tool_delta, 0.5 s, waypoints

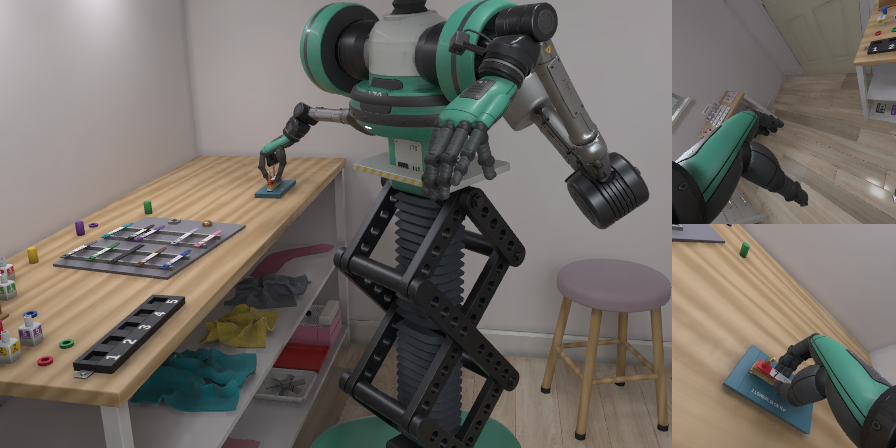R -211 528 2096, -4 100 2, -98 -4 19, 9, tips 14 35 124, 23 59 125, 6 59 126, -10 43 56, -22 42 50. L 158 243 916, 0 100 0, 79 0 62, 96, tips 15 12 123, 21 -106 124, 4 -106 125, -13 -107 122, -28 -104 102. Base. Camera 576, -1 31 95, 100 4 0

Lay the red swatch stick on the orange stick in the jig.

R500500505500501501504t500498500i500503500m500502500r500499500l501499500 L500500500500500500500 B500500500
